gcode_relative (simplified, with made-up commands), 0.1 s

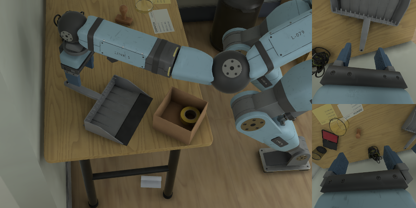R 650 -1 299, 0 0 -100, 0 100 0, 94. L 796 307 133, 0 0 -100, 41 91 0, 63. Camera 634 1045 1011, -5 -58 -81, -100 1 5

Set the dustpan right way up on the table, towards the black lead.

T2 G91 G1 X0.3 Y0.1 Z1.7
